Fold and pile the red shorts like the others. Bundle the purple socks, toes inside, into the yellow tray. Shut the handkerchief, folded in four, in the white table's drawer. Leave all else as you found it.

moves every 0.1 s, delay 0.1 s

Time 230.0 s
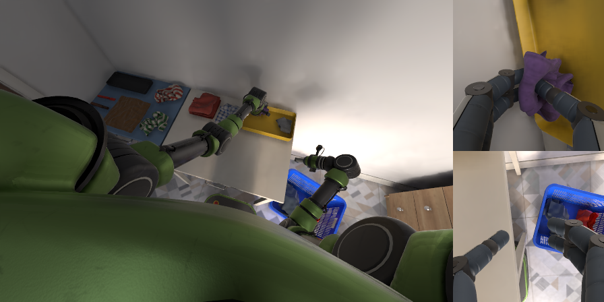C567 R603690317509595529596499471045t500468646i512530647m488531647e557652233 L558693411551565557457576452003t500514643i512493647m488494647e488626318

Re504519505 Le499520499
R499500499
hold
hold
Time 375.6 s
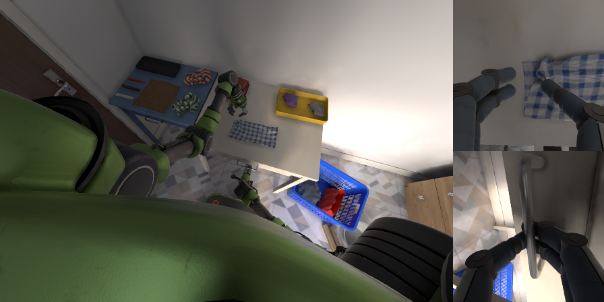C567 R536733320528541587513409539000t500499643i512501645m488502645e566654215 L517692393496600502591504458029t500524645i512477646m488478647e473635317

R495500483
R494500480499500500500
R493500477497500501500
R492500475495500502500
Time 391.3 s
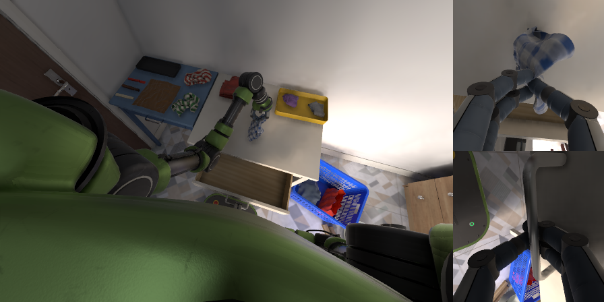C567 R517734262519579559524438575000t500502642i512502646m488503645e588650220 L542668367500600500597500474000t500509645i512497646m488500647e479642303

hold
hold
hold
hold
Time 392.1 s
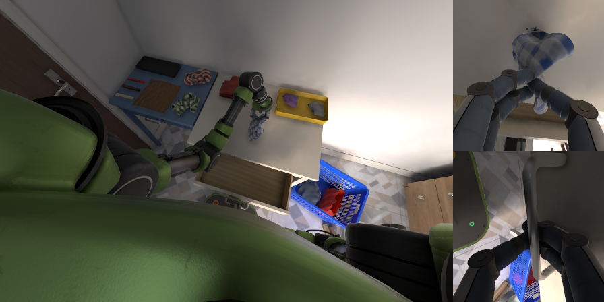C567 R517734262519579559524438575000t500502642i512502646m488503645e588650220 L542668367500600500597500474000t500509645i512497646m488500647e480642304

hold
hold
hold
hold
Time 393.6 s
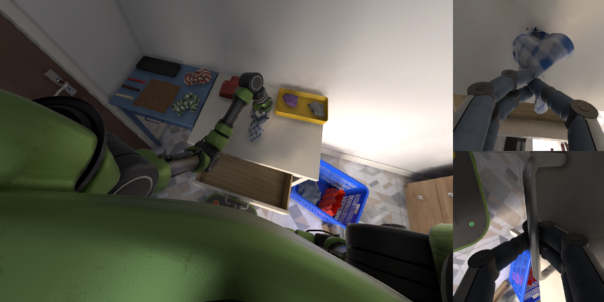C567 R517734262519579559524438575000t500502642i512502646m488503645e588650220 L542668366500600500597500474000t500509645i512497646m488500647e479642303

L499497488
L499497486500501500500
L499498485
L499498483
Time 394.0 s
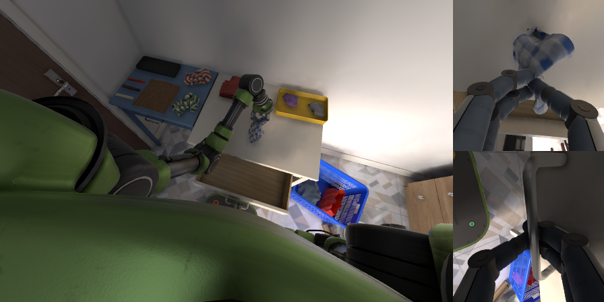C567 R517734262519579559524438575000t500502642i512502646m488503645e588650220 L542668363500600500597500474000t500509645i512497646m488500647e479643301

L499498482
L500497480
L500497478
L499497477500501500500
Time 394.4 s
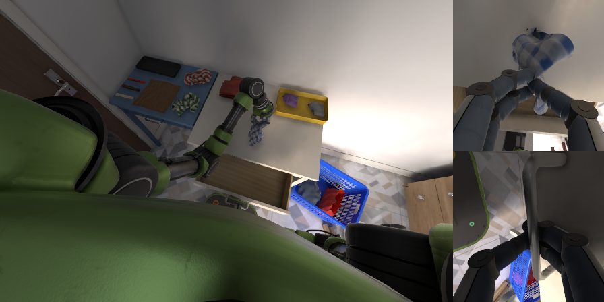C567 R517734262519579559524438575000t500502642i512502646m488503645e588650220 L543667357500600500596500474000t500509645i512497646m488500647e478645298

L499497475
L499498474
L500498473
L500498472
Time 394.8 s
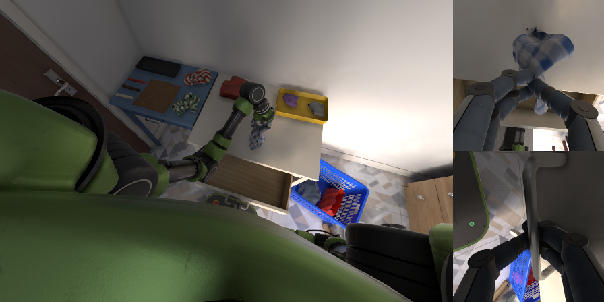C567 R517734262519579559524438575000t500502642i512502646m488503645e588650220 L542667350500600500596500473000t500509645i512497646m488500647e476647293

L500499471500501500500
L500498472
L500499472
L500499472
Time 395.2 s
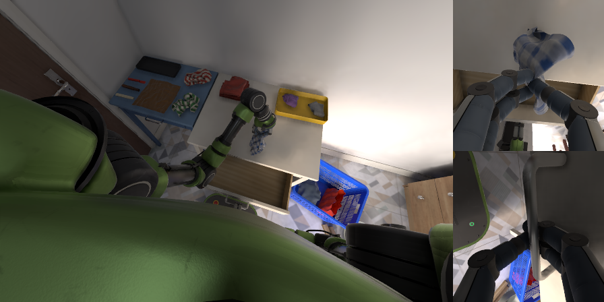C567 R517734262519579559524438575000t500502642i512502646m488503645e588650220 L543667342500600500596500472000t500509645i512497646m488500647e474649288

L500499471500501500500
L500499471
L500499471
L500499471
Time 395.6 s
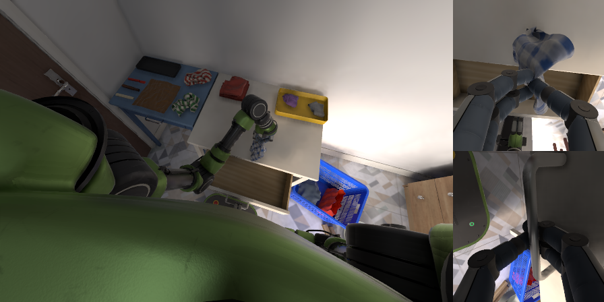C567 R517734262519579559524438575000t500502642i512502646m488503645e588650220 L543666333500600500596500472000t500509645i512497646m488500647e472651284

L500499471
L501500469
L501500468
L501501466
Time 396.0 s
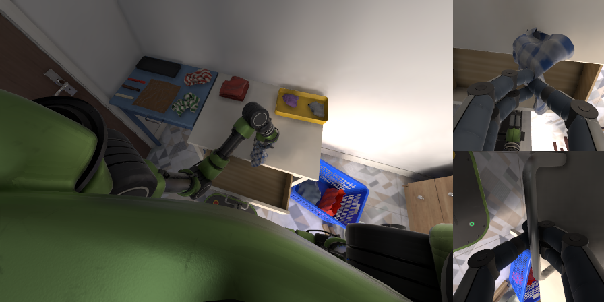C567 R520732264519579559524438575000t500502642i512502646m488503645e592647223 L546664328500600501596500472000t500509645i512497646m488500647e473650281

L501501466
L501501466
L501501466
L501502467
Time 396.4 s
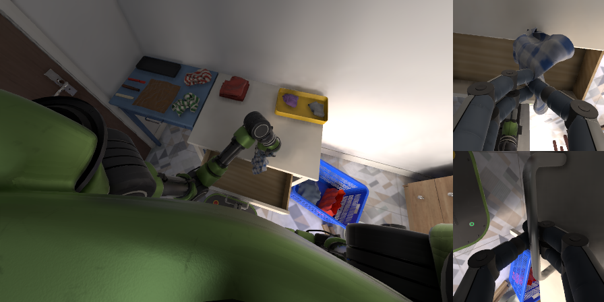C567 R520732264519579559523438575000t500502642i512502646m488503645e592647223 L547664316500600501596500472000t500509645i512497646m488500647e470651276

L501503468
L501503470
L501503472
L501504475
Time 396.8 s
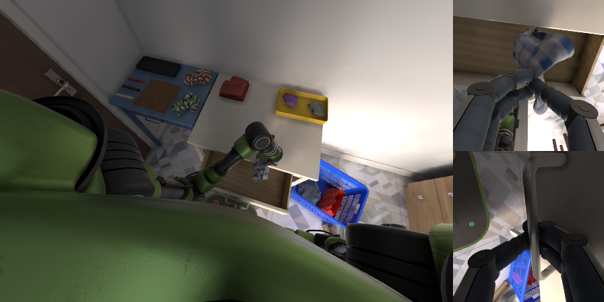C567 R520732264519579559523438575000t500502642i512502646m488503645e592647223 L548665307500600500596500472000t500509645i512497646m488500647e467652272

L501505478
L501507482
L500510485
L500516488
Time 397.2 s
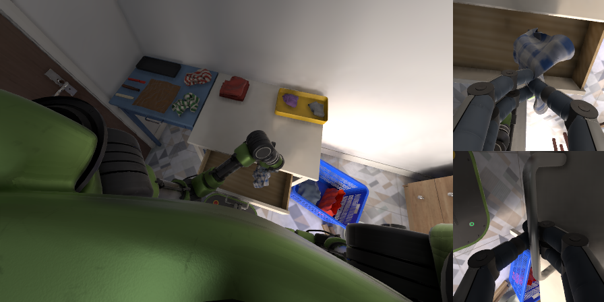C567 R520732264519579559523438575000t500502642i512502646m488503645e592647223 L548667300500600500596500472000t500509645i512497646m488500647e464652270

L499521490
L500526491
L499528492
L499528494
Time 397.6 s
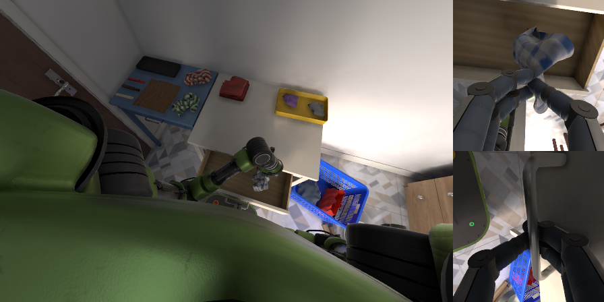C567 R520732264519579559523438575000t500502642i512502646m488503645e592647223 L549673296500600500596500472000t500509645i512497646m488500647e461653268

L499526496
L499523498
L500520499
L499518499
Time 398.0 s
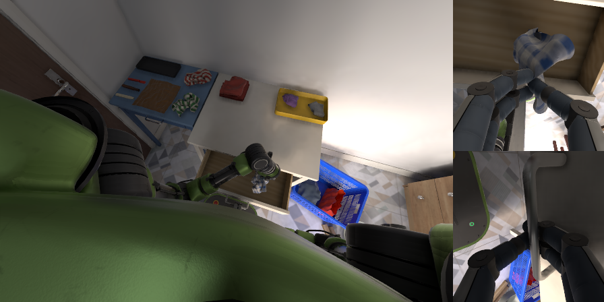C567 R520732264519579559523438575000t500502642i512502646m488503645e592647223 L549682295500600500596500472000t500509645i512497646m488500647e457653266

L499517499
L499515499
L499513499
L500511499
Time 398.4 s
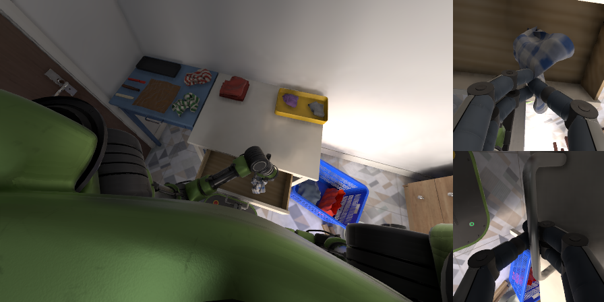C567 R520732264519579559523438575000t500502642i512502646m488503645e592647223 L549687295500600500596500472000t500509645i512497646m488500647e456653265

L500510499
L500508499
L499506499
L499504499
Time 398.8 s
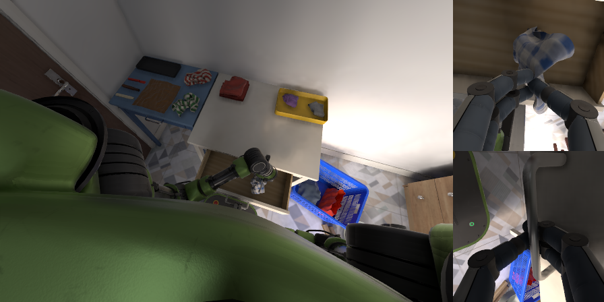C567 R520732264519579559523438575000t500502642i512502646m488503645e592647223 L549691295500600500596500472000t500509645i512497646m488500647e455653265

hold
hold
hold
hold
hold
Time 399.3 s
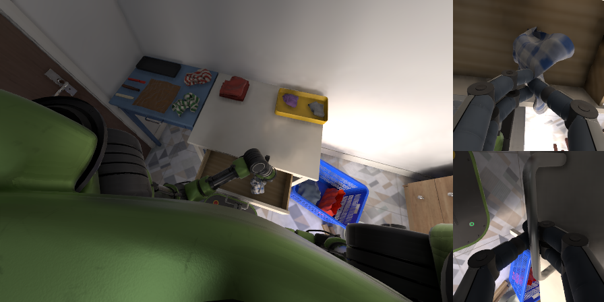C567 R520732264519579559523438575000t500502642i512502646m488503645e592647223 L549692295500600500596500472000t500509645i512497646m488500647e455653265

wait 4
L499502499
L499505499500500499500
L498509500
L497512500500500498500
L496514501499500497500
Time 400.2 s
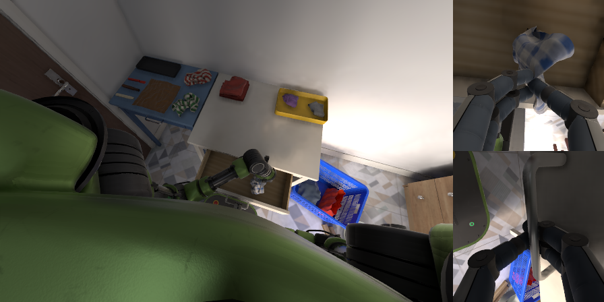C567 R520732264519579559523438575000t500502642i512502646m488503645e592647223 L549694295500600500596500472000t500509645i512497646m488500647e454653265

L494516502
L491515503499500496500
L488514504499501495500
L483512505499500494500
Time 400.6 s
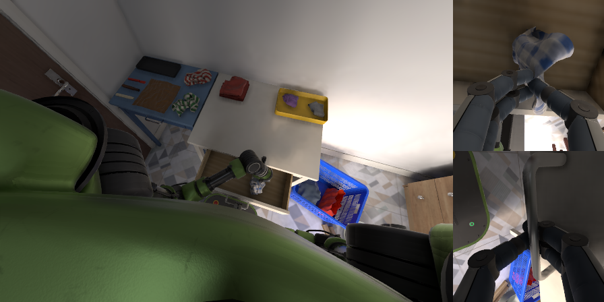C567 R520732264519579559523438575000t500502642i512502646m488503645e592647223 L547699296504600499596496472000t500509645i512497646m488500647e452653263

L479511506498500493500
L477510506498500493500
L476510506498500493500
L476511505499500493500
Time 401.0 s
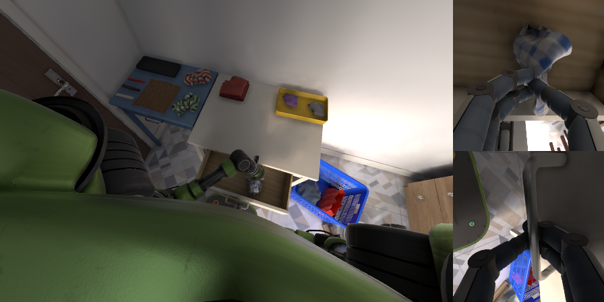C567 R521732264519579559523438575000t500502642i512502646m488503645e592647223 L542702298510599497595490472000t500509645i512497646m488500647e446652259

L477512505499500494500
L478513505499500494500
L479514506498500494500
L480514506498500494500
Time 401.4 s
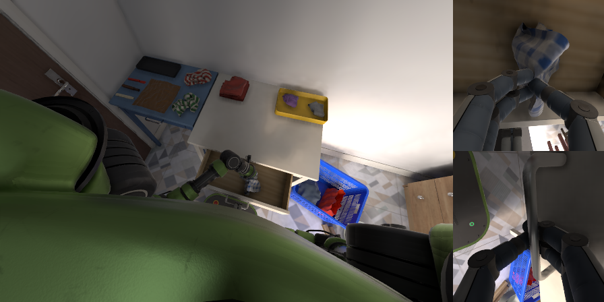C567 R521732264519579559523438575000t500502642i512502646m488503645e592647223 L534707300518598495594481472000t500509645i512497646m488500647e441651254

L479515505498500494500
L480515505499500494500t500471482
L480515505499500493500
L480516505499500493500
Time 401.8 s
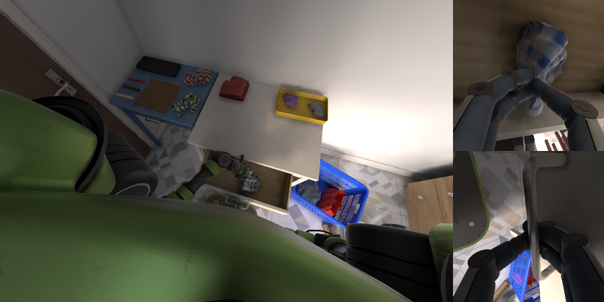C567 R521732264519579559523438575000t500502642i512502646m488503645e592647223 L528711303525597493593474473000t500509645i512497646m488500647e440650249

L481515505498500493500
L481516505498500494500
L481516505498500494500
L481517505498500494500
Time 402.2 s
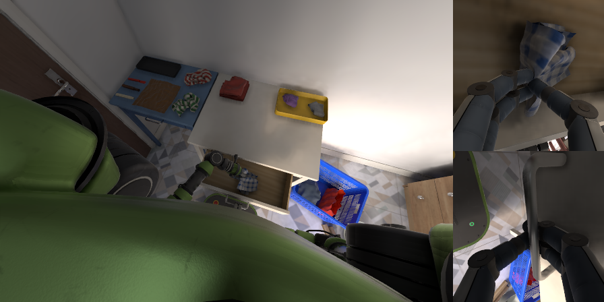C567 R521732264519579559523438575000t500502642i512502646m488503645e592647223 L522717304532594491590467473000t500509645i512497646m488500647e441649244

L481517505499500494500
L482517505499500494500
L482517504499500494500
L482517504498500494500
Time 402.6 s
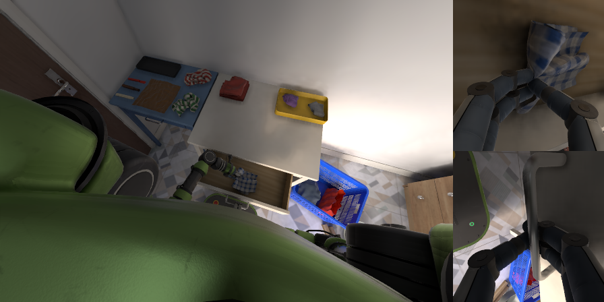C567 R521732264519579559523438575000t500502642i512502646m488503645e592647223 L516722306538592489588460474000t500509645i512497646m488500647e445649243

L482516504498500494500
L484515505498500495500
L485513504499500496500
L487511503499500496500
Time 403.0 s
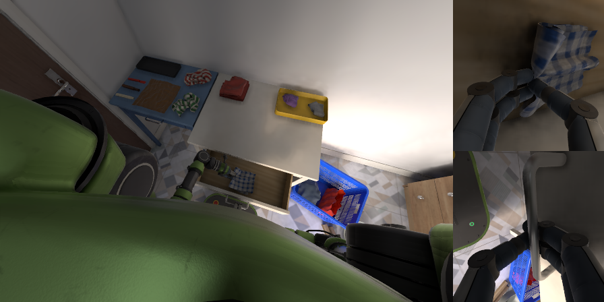C567 R521732264519579559523438575000t500502642i512502646m488503645e592647223 L511727308544589487585454475000t500509645i512497646m488500647e449650243

L489509502
L492507502500500497500
L494505502500500498500
L496503500
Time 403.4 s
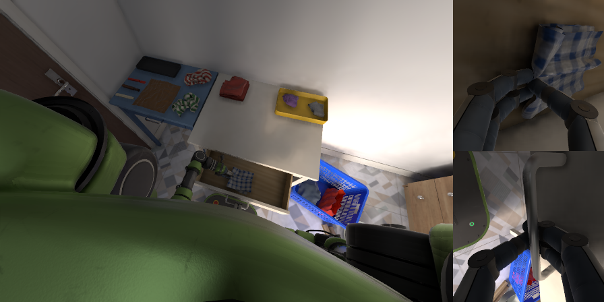C567 R521732264519579559523438575000t500502642i512502646m488503645e592647223 L508730309547587486583451475000t500509645i512497646m488500647e452651245

hold
hold
L499500499
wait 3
Li500521487m500523485
Lt500481488i500512492m500513491
Lt500500497i500494498m500492498
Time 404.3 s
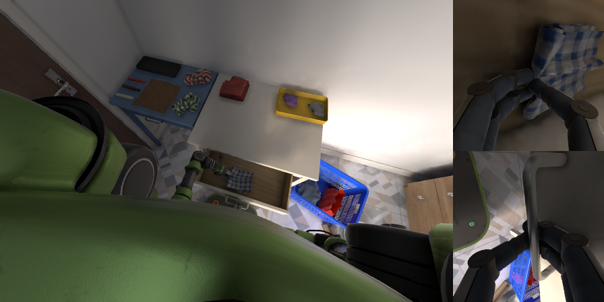C567 R521732264519579559523438575000t500502642i512502646m488503645e592647223 L507731309548587486583450475000t500509645i512497646m488500647e453651246

Lt500515501i500481501m500483500
Lt500518502i500479502m500482500
Lt500517503m500480501
Lt500507501i500493501m500489501
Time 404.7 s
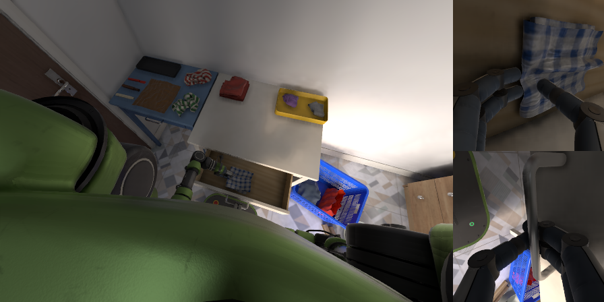C567 R521732264519579559523438575000t500502642i512502646m488503645e592647223 L507731309548587486583450475023t500522645i512480646m488484646e453651246

hold
Lt500499500
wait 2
L499499500
L497498500500500501500
L495497501501500502500
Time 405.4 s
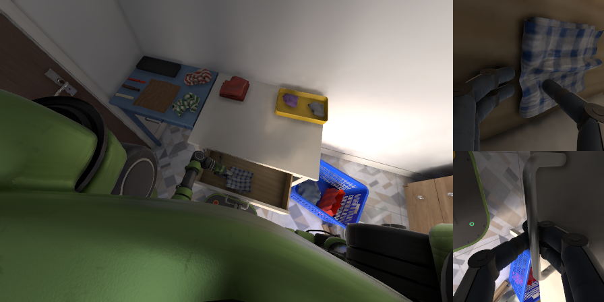C567 R521732264519579559523438575000t500502642i512502646m488503645e592647223 L507731309548587486583450475032t500525646i512476647m488476647e453651246

L492496501501500503500
L489493502501500504500
L486491503501500504500
L485488504501500504500
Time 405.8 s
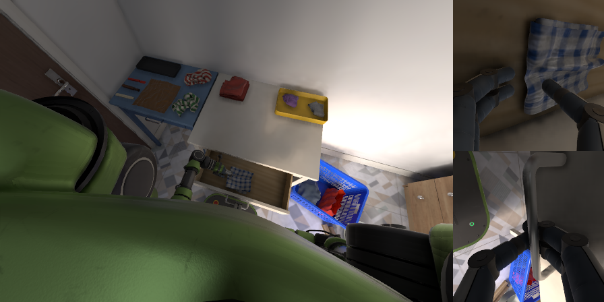C567 R521732264519579559523438575000t500502642i512502646m488503645e592647223 L504730310545588487585453475032t500525646i512476647m488476647e453651245

L486486504502500504500
L488485502502500505500
L490484501502500506500
L492484500502500507500
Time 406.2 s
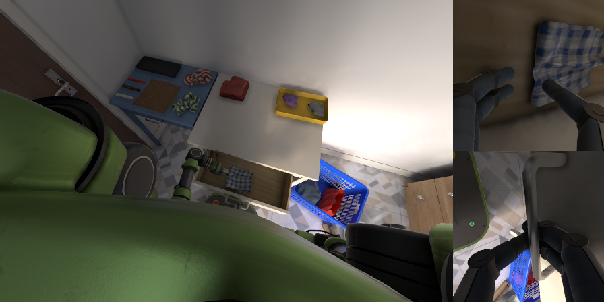C567 R521732264519579559523438575000t500502642i512502646m488503645e592647223 L500726311541591489587458474032t500525646i512476647m488476647e454650243

L493484500502500507500
L495484500502500507500
L497484499502500507500
L499484498502500507500
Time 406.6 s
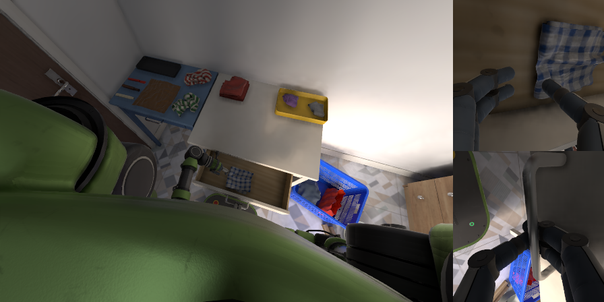C567 R521732264519579559523438575000t500502642i512502646m488503645e592647223 L498721312534594490590465473032t500525646i512476647m488476647e453649240

L500484498502500507500
L501483498502500507500
L502483498502500506500
L503483497502500506500
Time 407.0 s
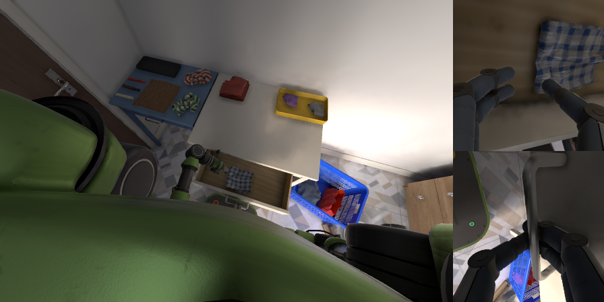C567 R521732264519579559523438575000t500502642i512502646m488503645e592647223 L498716312526596492592473473032t500525646i512476647m488476647e451649238

L504483497502500506500
L505483496502500506500
L506483496502500506500
L506485496502500505500
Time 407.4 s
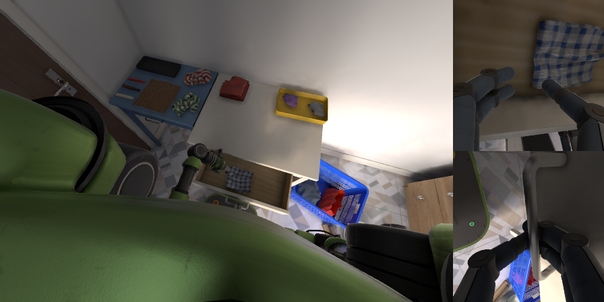C567 R521732264519579559523438575000t500502642i512502646m488503645e592647223 L499711311520598494594480472032t500525646i512476647m488476647e448648237

L505487496502500505500
L504490497
L503492497501500503500
L502495498
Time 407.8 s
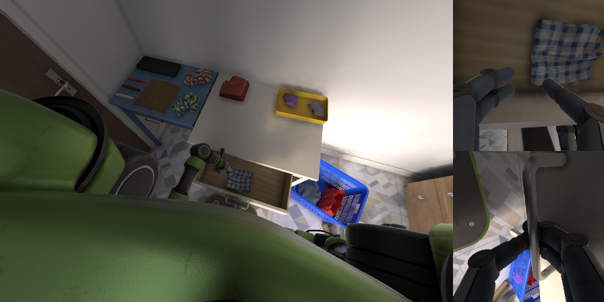C567 R521732264519579559523438575000t500502642i512502646m488503645e592647223 L500707310514599496595485472032t500525646i512476647m488476647e445648237

hold
hold
hold
L501499498
L502499498501500501500
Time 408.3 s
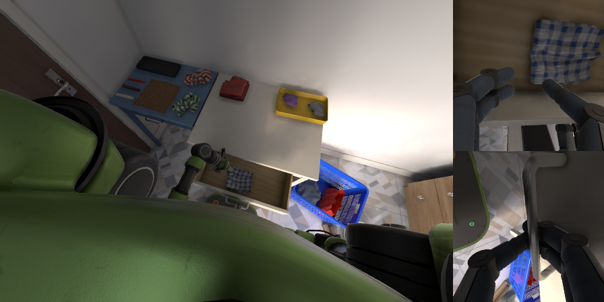C567 R521732264519579559523438575000t500502642i512502646m488503645e592647223 L501706310513599496595486472032t500525646i512476647m488476647e445648237

L504499497501500502500
L506500496501500503500
L508500494501500503500
L509500494501500504500
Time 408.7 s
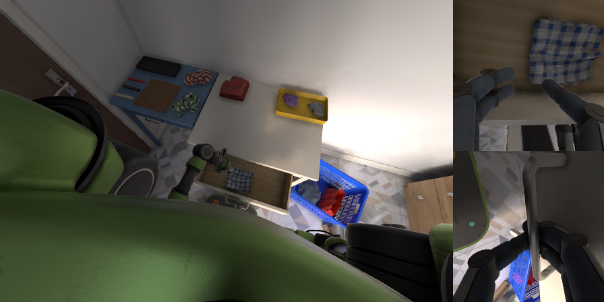C567 R521732264519579559523438575000t500502642i512502646m488503645e592647223 L502706309511599497595489472032t500525646i512476647m488476647e443648237

L510501493502500505500
L512501492502500506500
L514502491502500506500
L515503491502500507500
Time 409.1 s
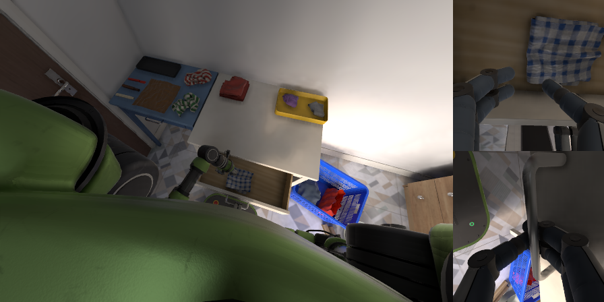C567 R521732264519579559523438575000t500502642i512502646m488503645e592647223 L506706307505600499596495472032t500525646i512476647m488476647e440648239

L515504490502500507500
L515504490502500507500
L515504490502500506500
L515505490502500506500
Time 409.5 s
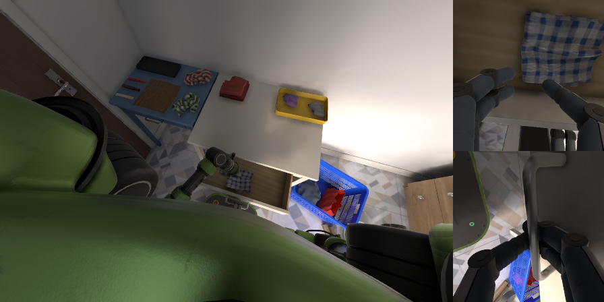C567 R521732264519579559523438575000t500502642i512502646m488503645e592647223 L510708305498600500596502472032t500525646i512476647m488476647e438649244

L516506490503500506500
L516506490503500507500
L516507490503500507500
L516507490502500507500
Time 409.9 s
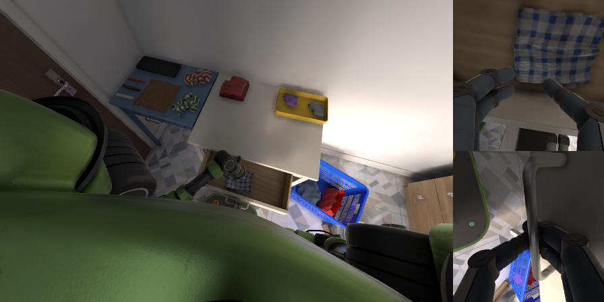C567 R521732264519579559523438575000t500502642i512502646m488503645e592647223 L515710302490599503595511472032t500525646i512476647m488476647e437650249

L516508490502500506500
L516508490502500507500
L516509490502500507500
L516509489502500507500
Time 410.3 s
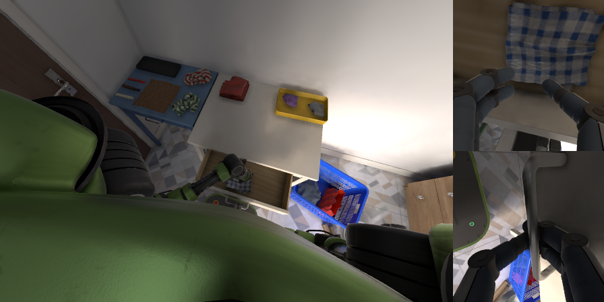C567 R521732264519579559523438575000t500502642i512502646m488503645e592647223 L520713299482598506594518472032t500525646i512476647m488476647e440651255

L516510489502500506500
L516510489502500506500
L516510490502500506500
L516511489502500506500
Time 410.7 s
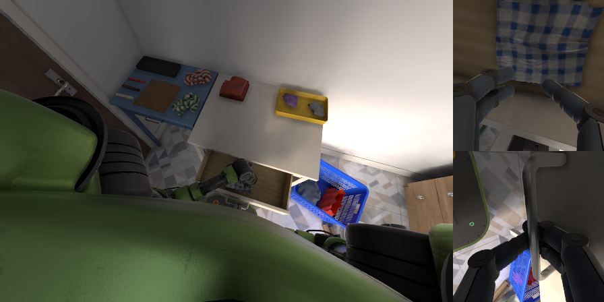C567 R521732264519579559523438575000t500502642i512502646m488503645e592647223 L525716296475597508593526473032t500525646i512476647m488476647e444652260

L517514488
L518517487
L517521486
L515523487
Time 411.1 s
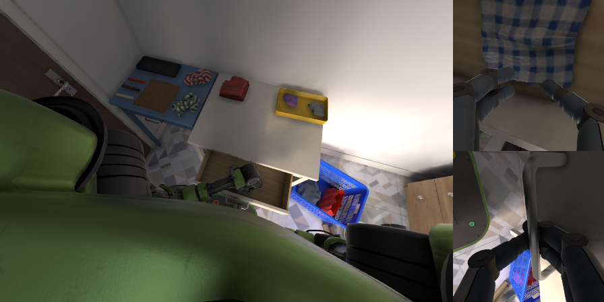C567 R520732264519579559523438575000t500502642i512502646m488503645e592647223 L530720293471595509591531473032t500525646i512476647m488476647e449653263

L510523490500500500500
L506522494
L503519497
L501517499
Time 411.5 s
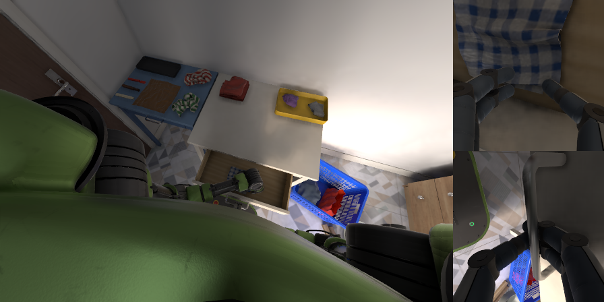C567 R520732264519579559523438575000t500502642i512502646m488503645e592647223 L534728290470595509591531473032t500525646i512476647m488476647e453653265

L499513499
L499510499
L499506499
hold
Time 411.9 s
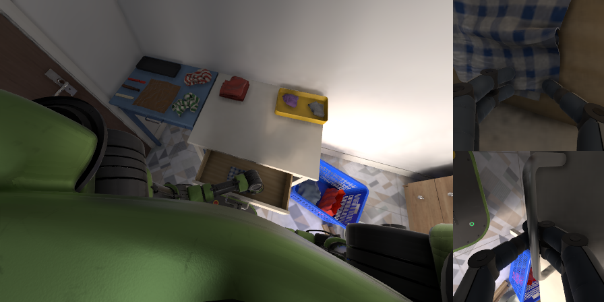C567 R520732264519579559523438575000t500502642i512502646m488503645e592647223 L534732290470595509591531473031t500524645i512476647m488476647e454653265

L498503498
L497502497t500503501
L496502495
L495502493t500504501
L495502491
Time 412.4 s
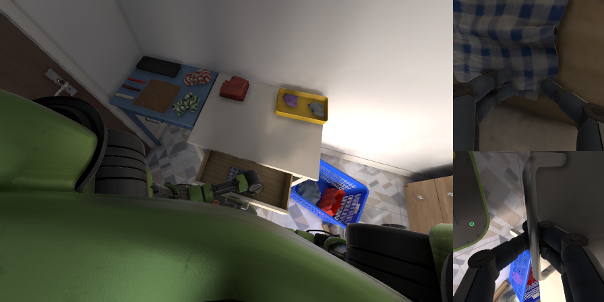C567 R520732264519579559523438575000t500502642i512502646m488503645e592647223 L534732290471595509591530473030t500523645i512476647m488476647e454653265

L495502491t500505502
L495502491
L495502491t500506502
L495502492
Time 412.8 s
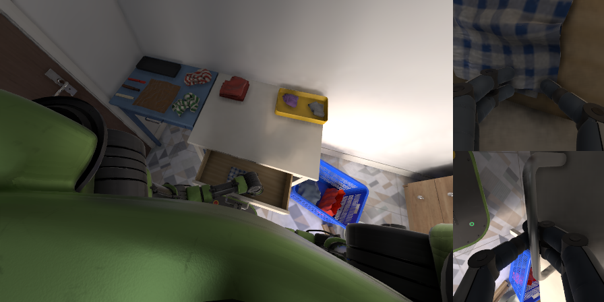C567 R521732264519579559523438575000t500502642i512502646m488503645e592647223 L534732288471595509591530473030t500523645i512476647m488476647e453653265

L496502493t500507502
hold
hold
Lt500508501
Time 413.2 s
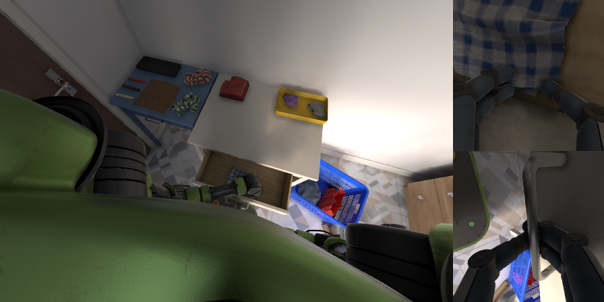C567 R521732264519579559523438575000t500502642i512502646m488503645e592647223 L533732286471595509591530473030t500523645i512476647m488476647e452653264

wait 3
L498497498t500508502
L498492498
L498484499
L499479501500500500500
